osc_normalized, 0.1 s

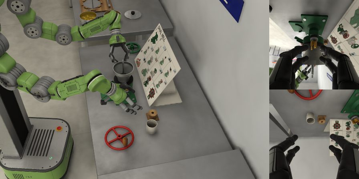R 716 -283 239, 62 26 -74, -35 93 4, 89, tips 19 -52 147, 18 53 147, -18 53 147, -18 -52 147. L 624 80 174, 22 -75 -62, 96 28 -1, 31, tips 18 24 147, 18 -24 146, -18 -23 147, -18 23 146. Base. Camera 761 -1245 1290, -3 70 -71, 100 5 1

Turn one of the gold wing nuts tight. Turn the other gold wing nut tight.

[-0.025, 0.114, -0.052, 0.009, 0.063, 0.021, -0.42, 0.000, 0.000, 0.000, 0.000, 0.000, 0.000, 0.000, 0.000, 0.000, 0.000, 0.000, 0.000, -0.002, 0.017, 0.017, -0.001, 0.023, 0.056, 0.21, 0.000, 0.033, 0.000, 0.000, -0.036, 0.000, 0.000, -0.036, 0.000, 0.000, 0.036, 0.000, 0.000, 0.000, 0.000]
